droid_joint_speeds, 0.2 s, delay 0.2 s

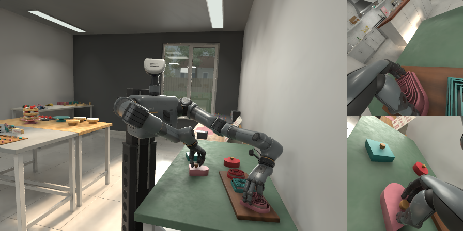R joints 85 37 -101 130 50 -34 36, 306 135 56, -2 -1 -100, -1 100 -1, 33, tips 17 22 123, 26 72 125, 6 72 124, -13 40 67. L joints 64 25 -40 48 87 -75 -63, 696 90 53, 1 0 -100, -9 100 0, 84, tips 17 3 124, 28 -97 125, 6 -98 125, -14 -43 57. Torso joints 668. Base. Camera 1103 -687 481, -77 62 -13, 62 78 5

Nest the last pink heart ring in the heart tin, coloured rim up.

[0.07, -0.01, -0.07, -0.01, -0.03, 0.07, 0.07, 0.65, 0.000, 0.000, 0.000, 0.000, 0.000, 0.000, 0.000, 0.000, 0.000, 0.000, 0.000, 0.000, 0.01, 0.01, -0.05, -0.01, 0.04, 0.02, -0.01, 0.29, 0.000, 0.000, 0.000, 0.000, 0.000, 0.000, 0.000, 0.000, 0.000, 0.000, 0.000, 0.000, 0.003, 0.000, 0.000, 0.00]
